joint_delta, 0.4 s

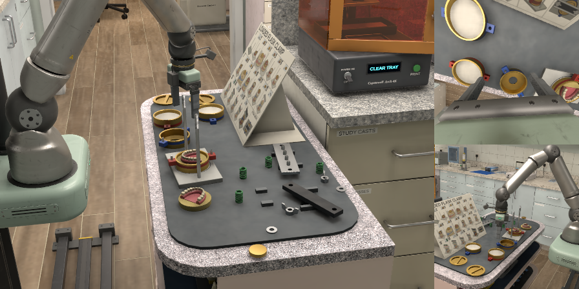R joints -4 29 38 114 -24 45 33, 416 262 98, 0 0 -100, 40 -92 0, 101. Torso joints 481. Base. Camera 283 -1300 741, 13 89 -44, 99 -15 -3

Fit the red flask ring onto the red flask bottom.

R384543501450472521545503 B500500500
